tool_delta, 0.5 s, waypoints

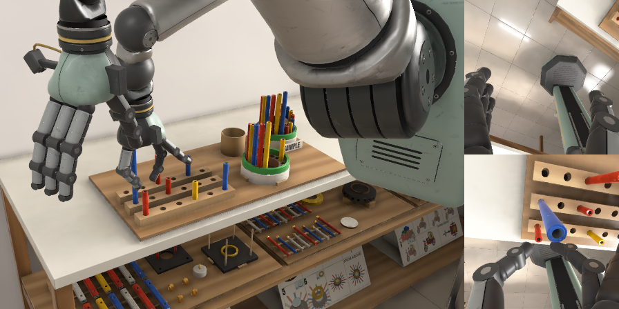R -152 514 873, 6 100 5, 67 -7 74, 22, tips 0 -21 145, 23 103 129, 0 19 146, -23 98 133. L -161 310 571, 0 100 0, 51 0 86, 126, tips 0 76 145, 23 -74 147, 0 -74 147, -23 -74 147. Base. Camera 633, 2 46 89, 100 -5 0

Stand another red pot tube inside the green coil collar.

R501493530501501500501t500500500i500500500m500500500r500505495 L500500500 B500500500
